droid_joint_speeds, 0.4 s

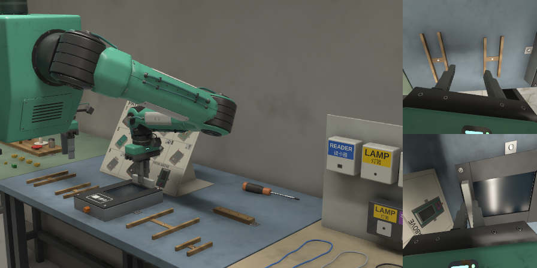R joints 65 18 -96 101 -116 81 -4, 469 10 66, 0 0 -100, -100 0 0, 11. L joints 58 68 -88 133 62 -78 53, 367 288 120, -1 0 -100, -26 -97 0, 60. Torso joints 783. Base. Camera -654 -1344 638, 70 68 -23, 70 -72 0

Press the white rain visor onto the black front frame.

[0.00, -0.01, 0.00, 0.00, 0.00, 0.01, 0.00, 0.79, 0.00, 0.00, 0.00, 0.00, 0.00, 0.00, 0.00, 0.46, 0.000, 0.000, 0.000, 0.000]
